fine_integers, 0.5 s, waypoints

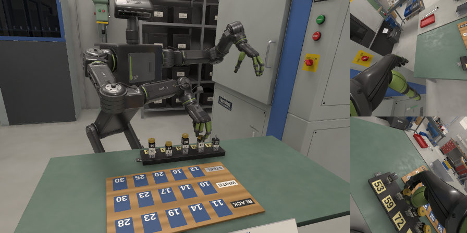R 500 0 97, 1 0 -100, 100 -2 1, 16, tips 12 32 123, 25 61 125, 5 64 125, -10 43 56, -22 42 51. L 501 330 336, 0 0 -100, -100 0 0, 96, tips 15 12 123, 21 -106 124, 4 -106 125, -13 -107 122, -28 -104 102. Base. Camera 994 -674 480, -65 68 -34, 71 70 3
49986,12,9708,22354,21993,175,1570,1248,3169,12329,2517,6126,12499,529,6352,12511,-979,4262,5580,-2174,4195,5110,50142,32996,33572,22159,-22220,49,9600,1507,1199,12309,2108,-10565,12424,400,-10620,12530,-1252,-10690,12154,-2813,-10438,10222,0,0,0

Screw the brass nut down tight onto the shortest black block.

49952,32,9705,25012,19010,106,66,2366,5862,11235,2126,4541,11892,518,4726,11795,-997,4215,5609,-2112,4114,5167,50145,32983,33572,22165,-22231,35,9600,1507,1198,12309,2108,-10565,12424,400,-10619,12530,-1252,-10689,12154,-2813,-10437,10222,-8,-11,-1
